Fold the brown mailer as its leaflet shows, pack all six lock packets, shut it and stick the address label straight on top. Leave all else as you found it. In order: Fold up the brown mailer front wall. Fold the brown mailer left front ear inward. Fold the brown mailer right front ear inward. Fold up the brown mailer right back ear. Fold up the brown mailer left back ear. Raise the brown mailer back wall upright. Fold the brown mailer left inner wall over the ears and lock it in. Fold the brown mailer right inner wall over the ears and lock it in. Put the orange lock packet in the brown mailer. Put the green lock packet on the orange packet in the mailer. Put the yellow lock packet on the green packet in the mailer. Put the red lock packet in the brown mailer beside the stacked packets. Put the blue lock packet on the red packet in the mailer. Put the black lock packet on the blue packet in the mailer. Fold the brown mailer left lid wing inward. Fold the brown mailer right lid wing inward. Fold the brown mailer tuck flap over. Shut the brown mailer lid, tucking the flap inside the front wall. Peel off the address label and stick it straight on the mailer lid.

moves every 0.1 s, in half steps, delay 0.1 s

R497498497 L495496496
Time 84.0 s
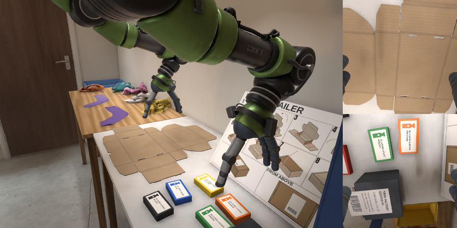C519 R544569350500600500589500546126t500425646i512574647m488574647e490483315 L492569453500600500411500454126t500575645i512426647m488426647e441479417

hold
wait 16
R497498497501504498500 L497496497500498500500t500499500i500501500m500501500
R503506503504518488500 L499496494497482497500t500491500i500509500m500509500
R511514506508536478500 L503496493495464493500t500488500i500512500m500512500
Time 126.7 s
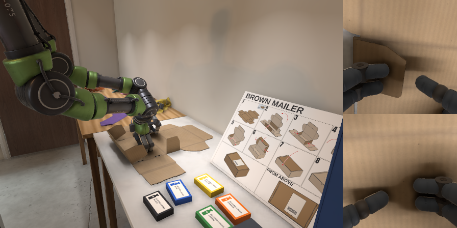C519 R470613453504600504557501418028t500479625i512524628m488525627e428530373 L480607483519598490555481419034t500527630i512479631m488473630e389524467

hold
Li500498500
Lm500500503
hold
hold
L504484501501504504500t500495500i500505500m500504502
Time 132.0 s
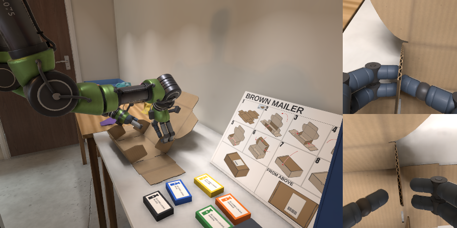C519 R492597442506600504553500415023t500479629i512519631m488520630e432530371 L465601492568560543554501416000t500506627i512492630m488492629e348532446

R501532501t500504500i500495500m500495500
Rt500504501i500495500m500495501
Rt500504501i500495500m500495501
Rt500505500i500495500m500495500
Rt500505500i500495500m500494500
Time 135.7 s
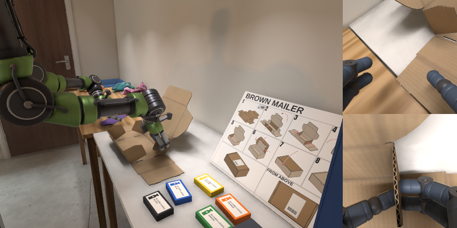C519 R491603441531593519553500415000t500492628i512506630m488506629e421532362 L434593521583555493468537413072t500545645i512456646m488456647e359531460

R477530483535500445500
R480530483532500448500 L494498514
R486526483524502459500
R492520486
hold
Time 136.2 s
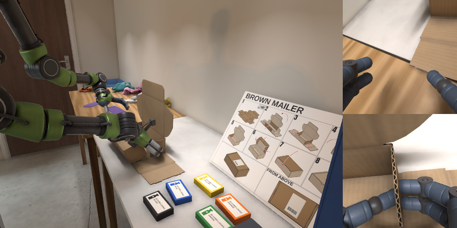C519 R488607440559572537553500415000t500492627i512506629m488507630e408532350 L431594529580558481452541423072t500545645i512456646m488456647e365527477

hold
hold
hold
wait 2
L500498497
L499496496
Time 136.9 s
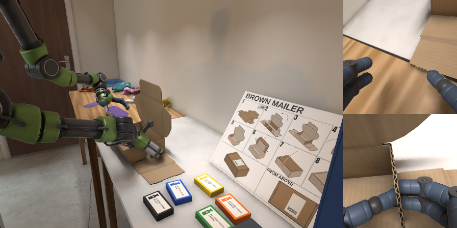C519 R488607439561569537552500415000t500492627i512506629m488507630e407531349 L431594529579558481452541423072t500545645i512456646m488456647e365527477

hold
Rt500513492m500486492
L499498496
hold
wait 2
R497508494506500503500 L499512501
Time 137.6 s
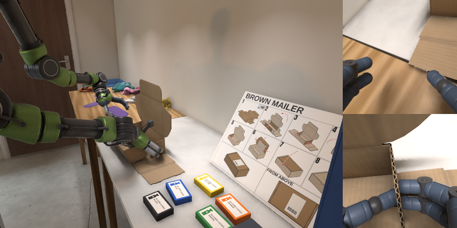C519 R488607439561569537552500415000t500492627i512506629m488506630e407531349 L431594528579558481452541423072t500545645i512456646m488456647e365527477

R497508494508500506500 L499526501
R499508493514500508500 L499538499
R499508493514498508500 L503542492
R499508493514500508500 L510532479
R497508494510500507500 L518520467
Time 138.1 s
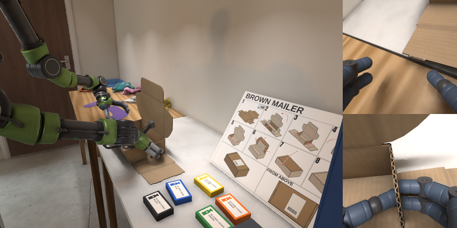C519 R488607439559569542552507415000t500492628i512505630m488507630e406531349 L431600528579558481452541423072t500545645i512456646m488456647e366527479

R497508494 L524508456
L527500456499498501500
R496508496500500500500 L517492466486484506500
R494510497496500499500 L506486483469468511500
R493512499492504497500i500488492m500486491 L497478494445446516500
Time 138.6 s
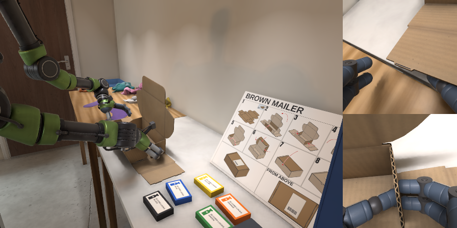C519 R488607439558569544552511415000t500492628i512505630m488506630e406531350 L435601521579558482454537420072t500545645i512456646m488456647e366528474

R492514503487510496500 L493472496424428523500
R490514507484516499500 L496466484405418533500
R490510510480516503500 L500462469394418541500
R492506511480514509500t500512494 L504466459398430543500
R493504510482512513500 L507474453408444541500
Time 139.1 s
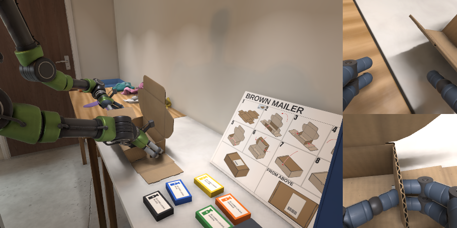C519 R488607440561572533545502411000t500493627i512506629m488506630e407531349 L435596519574565486498481402072t500545645i512456646m488456647e364529471

R497500508482510516500 L508480455417456538500t500501500
R499498507483508514500 L508486455422462538500
R499498504483506509500 L508484452428464541500
R496502501486502503500 L508482446434464544500
R496504501487502499500 L508478441435466545500
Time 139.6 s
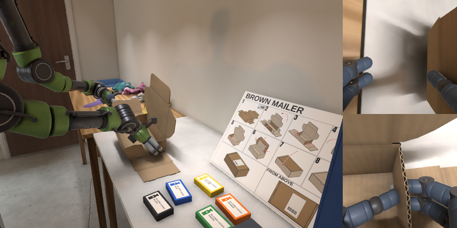C519 R487607441557579521540495408000t500493627i512507629m488505630e410532351 L436592510562572468536438430072t500545646i512456646m488456647e363530468

R494506500489500497500i500485491m500487490 L507478436436464550500
R494506500492500494500 L507474425435452559500
R493510501494498492500 L508470418436438569500
R490518499500496483500 L510468414449432568500
R490526496507496476500 L511468418465434555500t500502500
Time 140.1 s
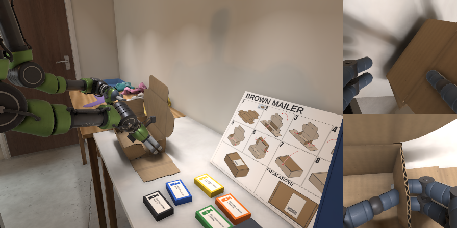C519 R487607442560578517539489409000t500493627i512507630m488505630e411532352 L438588497545576453576440476071t500544645i512456646m488456647e359532457

R490526493507496479500 L508476441482452535500
hold
Rt500513491i500486493m500488493
R494520494 Lt500503500
hold
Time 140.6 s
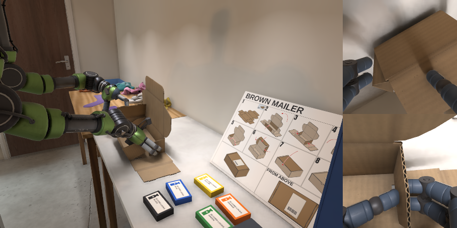C519 R487607442568570521539489409000t500493627i512508630m488505630e410532350 L439584488541579455590456504071t500544645i512456646m488456647e350532444

hold
hold
L520504489499498513500
L533506476499490524500t500503500
R494516494496500507500 L514514449500478528500
R497510494493500513500 L486524424504470524500t500504500
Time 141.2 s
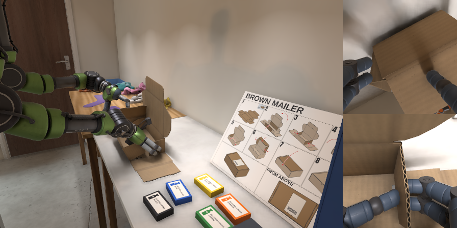C519 R487607442568570521540489409000t500493626i512508630m488506630e410532350 L440584487538581455591460507071t500544645i512456646m488456647e350532444

R499506496490502518500 L470532417507468516500
R500502494490502518500 L479532428508472508500
R500502494492502514500 L503526458t500499501
L527522484m500501500
Ri500488494m500486491 L545522503504496501500t500492500i500508500m500505499
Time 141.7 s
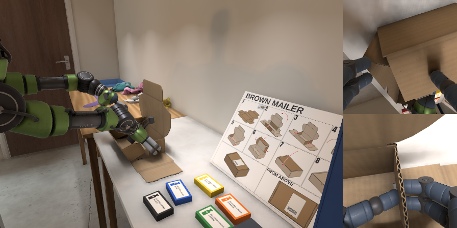C519 R487607442562577517540488409000t500493627i512507629m488506631e411532352 L438588475537586465592470523078t500550645i512453646m488456647e337529435

L552522510506498500500t500488499i500512500m500509499
L545524506511500503500t500486499i500511500m500510499
L533532496514504506500t500492499i500504500m500505500
L523536491517510508500t500499500i500500499m500501499
L513542490518512510500t500504501i500499497m500500497
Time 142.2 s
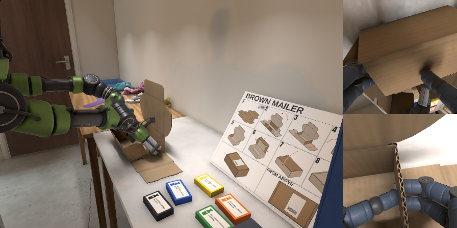C519 R487607442561578516539488409000t500493627i512507629m488506631e411532352 L447592475536588470592470523055t500535644i512464646m488463646e341531440

L507554493520514511500t500507501i500500497m500500497
L500564500521518510500t500508502i500499498
L484564504530540501500i500498500m500500499
L470564510540564494500t500505502m500499500
L469562520555594487500t500501502i500495504m500494503
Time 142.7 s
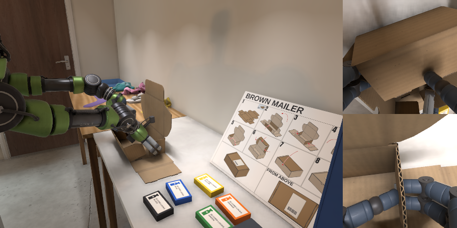C519 R487607441561577516539488409000t500493627i512507630m488506631e411532352 L448593475534592481594468511062t500542643i512463642m488463643e341531441

R501508504 L479554530568612486500t500495501i500500498m500493499
L493546535572610487500t500490502i500496503m500485504
L510534535565598489500t500489501i500497503m500486504
L517524531558586490500t500499501i500492505m500481505
L527522530557576489500i500490504m500474504
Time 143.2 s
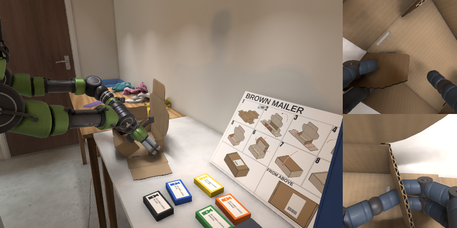C519 R486606441561578516540488409000t500493626i512506629m488507631e411532352 L445597480534594502578472444057t500544645i512464643m488476643e343531442

L565526542569564470500i500491503m500470503
L600526552578552450500t500501500i500496502m500471501
L592522544564536450500m500475499
L561514530540522466500i500506501m500483498
L527506513i500508501m500490498
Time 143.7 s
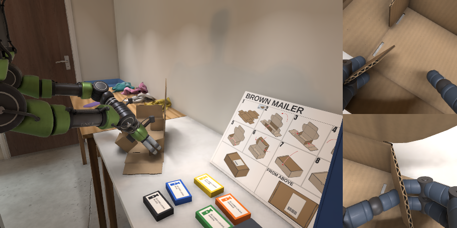C519 R487607442561578516540488409000t500493626i512506629m488507631e411532352 L458601488556578526547496412079t500545646i512447647m488450648e349532446

Li500511500m500492498
Li500513500m500493498
Li500514500m500494498
Li500514500m500494498
Rm500486490 Li500515500m500495499
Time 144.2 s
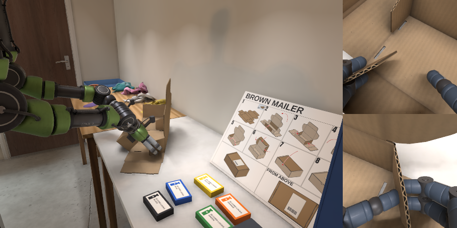C519 R487607442561578516540488409000t500493626i512506629m488506631e411532352 L461601490562572529542500409078t500545646i512449646m488451647e350532447

Li500515500m500496499
L500500497i500515500
R497508497 L500486497i500515500m500497500
R497512497 L500466497i500515500
L501444496i500514500m500497500
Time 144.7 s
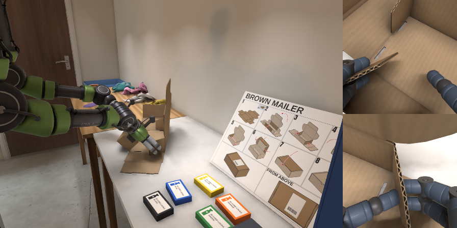C519 R487607442561578516540488409000t500493626i512506629m488506630e411532352 L461601490562572529542500409074t500545646i512454646m488453646e350532447

L504428496
L517422494497500503500
R499508499 L535420490492498508500
R499508499499500501500 L566444482480494523500i500507500
L595478473469492537500i500504500
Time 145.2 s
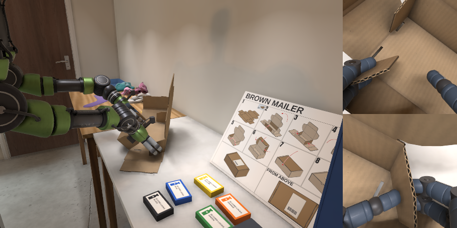C519 R487607442561578517539489409000t500493626i512509631m488506631e411532352 L464589489561574528543499410069t500545646i512462647m488456647e349532446

Ri500484491 L596518472468494538500i500502500
L578550476475500531500i500500499m500499500
L548572483482504521500i500499500m500502500
Rt500512493i500487494 L525582489487506513500i500496500m500504500
R496506496 L510566493i500494500m500505500
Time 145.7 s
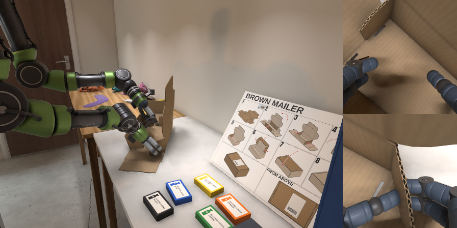C519 R487607442560578516539489409000t500493626i512507630m488506631e411532352 L479592485544589515546492412071t500545646i512463646m488451646e369531456

L504540496496504504500i500494500
hold
hold
L499502499500500500500
hold
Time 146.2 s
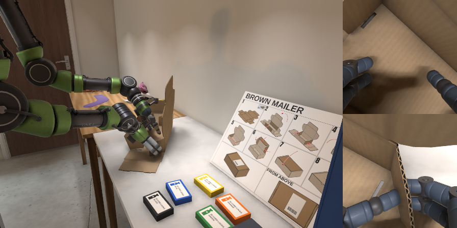C519 R487607442561578516539488409000t500493626i512507630m488506631e411532352 L481601484541591511544491411072t500545646i512457647m488456646e374530458

hold
hold
hold
L497498500
L497500500
hold
L499500501
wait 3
R496504496 L504512501
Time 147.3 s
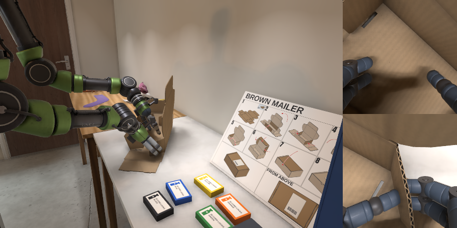C519 R487607442561578516539488409000t500493626i512507630m488506631e411532352 L480601484541591511544491411072t500545646i512457647m488456646e374530459

R496502496t500512493i500487492m500485489 L508524503
R496500496 L508532503
R496500496 L504530501
R497500494500498500500 L494522497499496499500
L486512492496492499500
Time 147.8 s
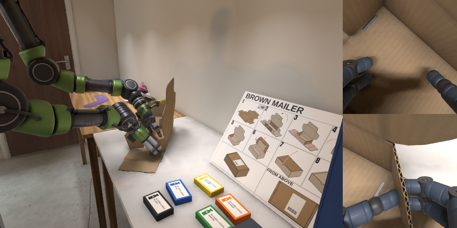C519 R487607442561578516540488409000t500493626i512506630m488506631e411532352 L482605485541591511544491411072t500545646i512457647m488456646e377529460

R497502492504496499500 L470506484490484499500
R497502492507494499500 L459504476486476500500m500499501
R499504490508492497500 L448502468482470499500
R499504490510492496500 L441502460479466499500
R499504490511490494500 L438502455477462497500
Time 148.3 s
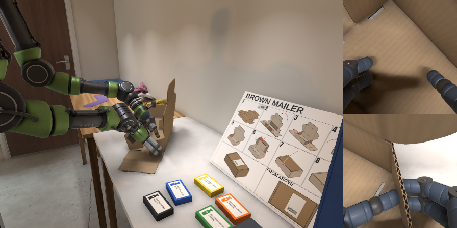C519 R487606441561577520542490410000t500493627i512506630m488506630e410532351 L477605482540591511553486417071t500545646i512457647m488457646e371530457

R497504489513490496500 L438502452477460497500m500498501
R499506487513490496500 L441502446477458497500m500497501
R500506489513490496500 L445504442477460497500m500496501
R500506489513490496500 L450504442479462499500m500496501
R501506490511492494500 L458506443479464499500m500496501
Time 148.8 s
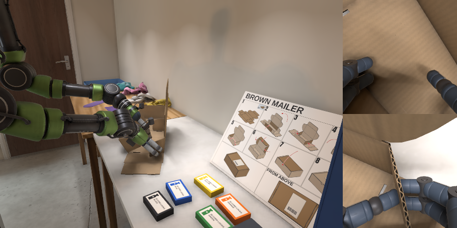C519 R487606440561573530548495412000t500493627i512505630m488507630e408531349 L467604474539592509572476435071t500545646i512457647m488458646e355532450

R500506492510494496500 L463506449482468499500
R501506493508494497500 L472506455484472499500m500495501
R500508494 L479506467
R500510494
L492496489m500494501
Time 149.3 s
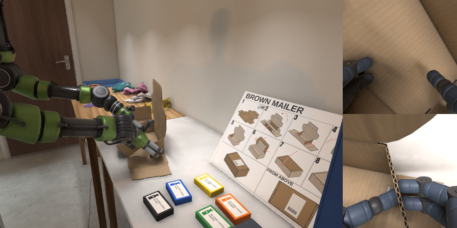C519 R487607439561570537552499415000t500493627i512505630m488508630e407531349 L461604465538592508583470454071t500545646i512457647m488458647e346532447

R500508497 L496482493
L497456494
L499436499m500494500
L499442499499498499500
L499462501m500502499
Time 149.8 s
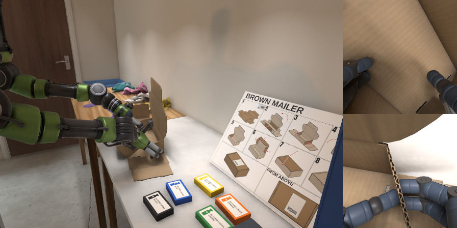C519 R488607439561570538553500415000t500493627i512505630m488508630e406531349 L460599464538592507584469456073t500545646i512457647m488453648e343531446

Lm500504499
hold
hold
hold
R497504500m500484491 L496508504501540513500
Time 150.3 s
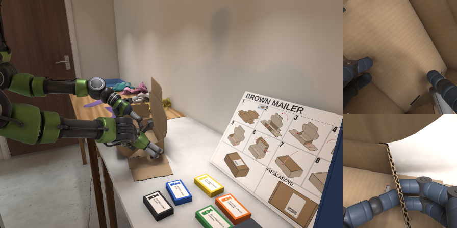C519 R488607439561570538553500415000t500493627i512505630m488508630e407531349 L460594464538592507584469456072t500545646i512457647m488455646e342531446

L492516508501580524500
R497502500 L489520514501616535500
L487522516500628537500
R499502499 L489530514499602530500
R499502499501500499500 L489542508
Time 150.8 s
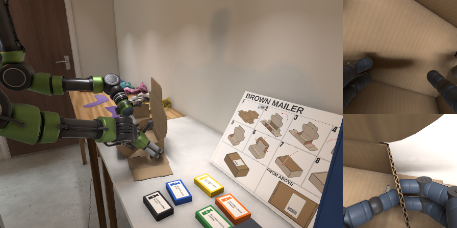C519 R487607439561570537552500415000t500493627i512505630m488507630e407531349 L458598465521597492551482416072t500545646i512457647m488455646e356532450

L487546501499528510500
L484542496
R497500500499502499500 L484528490500500503500
R496500501497504497500 L483518486499492501500
R494502503496508499500 L483508477499480501500
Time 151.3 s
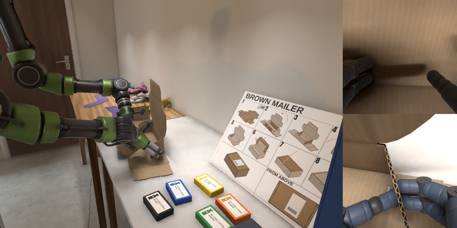C519 R487607439562570537552499415000t500492627i512505630m488508630e406531349 L455606465513598488536484408072t500545646i512457647m488456646e366531455

R496502504494510500500 L483506469499470501500
R494500506493512501500 L484504462499462501500
R496500507493512501500 L487504459497458500500m500501501
R494500508494514500500 L489504458496456499500
R496502507496514499500 L491504458496458499500m500503501
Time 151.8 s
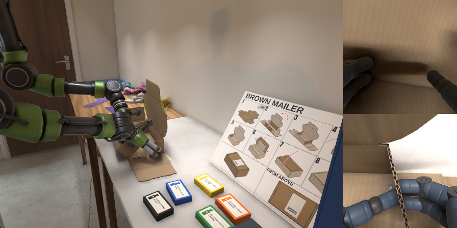C519 R487607440564571529546495412000t500493627i512505630m488507630e407531349 L453606460514599491554485418073t500545646i512457647m488454646e359532451

R494504506497512497500 L491506460496462499500m500504501
R496506504 L493506467496468499500m500505501
R496508501i500488491m500486491 L496506476m500506501
R497510500500502500500 L496504484496488499500m500508501
R499510499500502500500 L501494493
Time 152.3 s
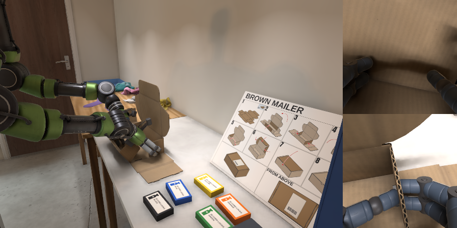C519 R486607441566571524541493409000t500493627i512505630m488507630e409531349 L452606454515599493571484431074t500545646i512457647m488452646e351532449

L508480500m500509501
L516458507m500508501
R497510497 L520438511m500501500
L518442510m500497499
L516456504t500505499
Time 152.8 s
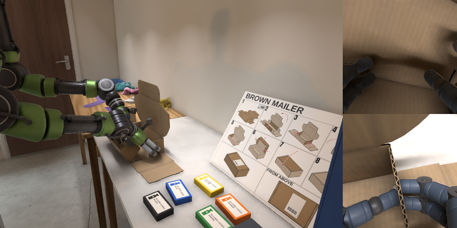C519 R486607441565572525541495409000t500493627i512505630m488507630e409532349 L453601455515599492572484432065t500541646i512457647m488460647e351532448

Lt500506499
Lt500505499
Lt500505499m500499500
hold
L500494500
L489484511501498501500
L475472525503494506500
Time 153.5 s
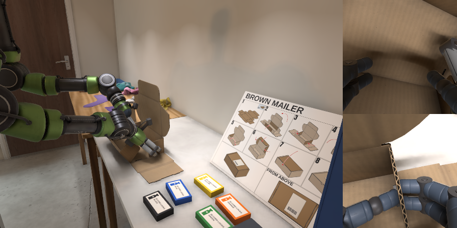C519 R486607441565571525541494409000t500493627i512505630m488507630e409532349 L455597456516598492572483433072t500545645i512457647m488456646e351532449

L459472524509478517500
L451478513514460534500t500499501
L445488496520444545500t500497501
L445492487521436552500
R499508499497500506500 L443498486521432552500
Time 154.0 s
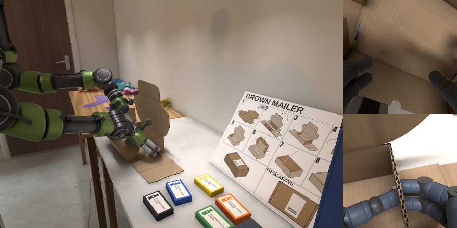C519 R486607441566571524540493409000t500493627i512505630m488507630e409532349 L447593459502600499583498445074t500547645i512457647m488456646e348532448

R500506500493500510500 L446504486518430549500
R501502501489502514500 L453524490514436540500
R501500501487502516500 L463544494509448531500
R503498503489502517500 L484562501506466520500
R504496501489502517500 L503566508
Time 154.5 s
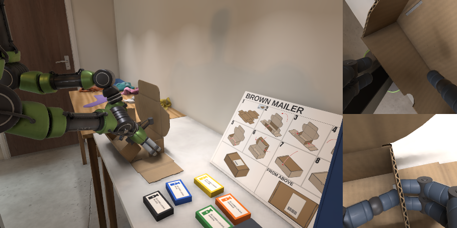C519 R486607441562576520540492409000t500493627i512506630m488507630e410532351 L436596457470595504594530486072t500545646i512457647m488456646e351532449

R504498501490502513500 L511552511501502504500
L508532511500520500500
L504512513499534499500
L500508514500544500500
L499506516500548500500t500504500
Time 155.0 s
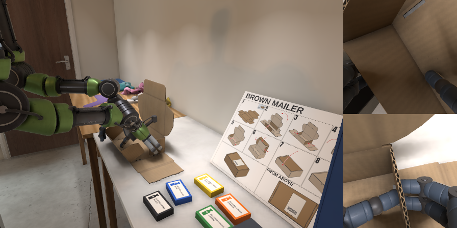C519 R487606442556581515540490409000t500493627i512506630m488507630e412532353 L437604459467594505593534486069t500542645i512456647m488456646e355532449

L501506516501548501500
L503506514501544501500t500505500
L503504511501536501500t500505500
L496496507499508499500t500506500
L490484501497480497500t500506501
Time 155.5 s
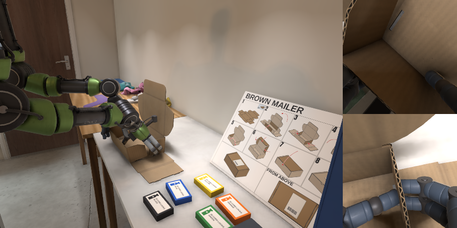C519 R487606442556581515540489409000t500493627i512506630m488507630e412532353 L438604461470594515585533459069t500543645i512456647m488456646e356532450

L490482499497472494500t500506501
Lt500501500
Lt500497500
L497498497500496500500
hold
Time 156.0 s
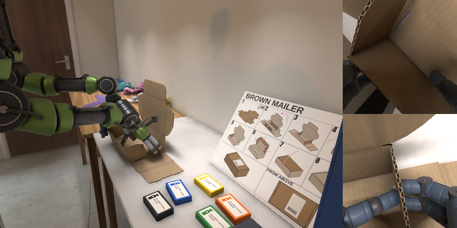C519 R487606442556581515540489409000t500493627i512506630m488507630e412532353 L437602461471595511589531467074t500548646i512456647m488456646e353532449

hold
hold
L493456507496496487500t500503500i500496500m500496500
L487414518491492475500t500512500i500488500m500488500
L480386545486494458500t500515500i500484500m500484500
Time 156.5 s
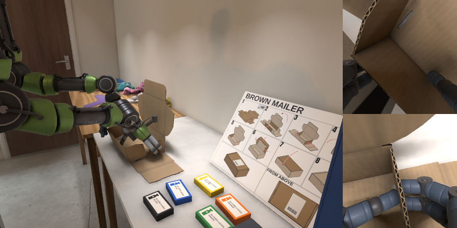C519 R487606442556581515540489409000t500493626i512506630m488507630e412532353 L437600462473596509591528469075t500547646i512455647m488455647e352532449

L476386572483500446500
L473406603482510436500
L470428626483516435500
L466456641487520442500
L461478650491522455500
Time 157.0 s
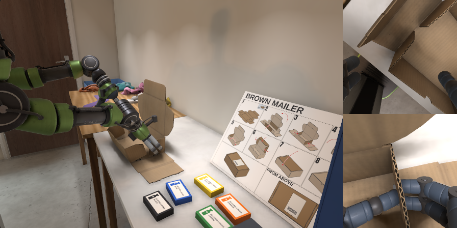C519 R487606442556581515540489409000t500493627i512506630m488507630e412532353 L433581478509599497593490464103t500561646i512440647m488440647e339530441

L456496654494522466500
L455512653494522472500
L465546632497522475500
L480582602500522477500
L497606557501518482500
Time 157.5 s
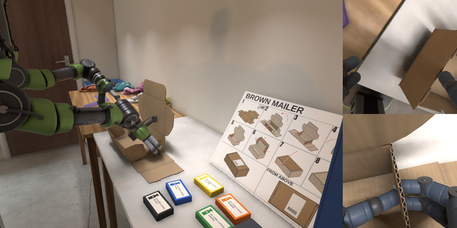C519 R487606442556581515540489409000t500493626i512506630m488507630e412532353 L426583506531594489581467452104t500561646i512440647m488440647e351532444

L510608516500508489500
L518576473486490497500
L520536441469470503500
L518502417453452507500t500499500
L515488402445440513500
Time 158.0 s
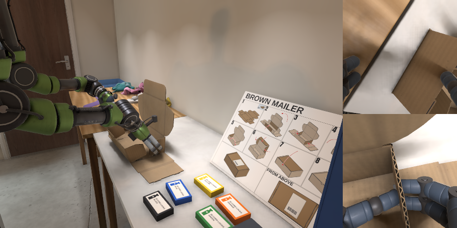C519 R487606442556581515540489409000t500493626i512506630m488507630e412532353 L428598506538591481580458458106t500563645i512440647m488440647e355532451

L515480397445432513500t500498500
L514476395449428514500
L515478400462430513500
L515480408470434513500t500498501
L517484418480442511500t500498501
